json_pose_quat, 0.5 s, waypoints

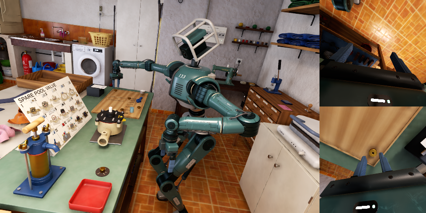R 446 -650 879, 0 -1 -100, 90 43 0, 36. L 281 403 853, 0 0 -100, 0 100 0, 110. Base. Camera 579 1093 1437, -29 -88 -38, -96 27 12
{"right": {"position": [0.446, -0.650, 0.879], "rotation": [0.003, 0.535, 0.845, -0.002], "gripper": 0.036}, "left": {"position": [0.281, 0.403, 0.853], "rotation": [0.000, 0.000, -1.000, 0.000], "gripper": 0.110}, "base": [0.000, 0.000, 0.000]}

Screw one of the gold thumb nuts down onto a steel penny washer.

{"right": {"position": [0.445, -0.648, 0.843], "rotation": [0.004, 0.535, 0.845, -0.003]}, "left": {"position": [0.280, 0.403, 0.854]}}
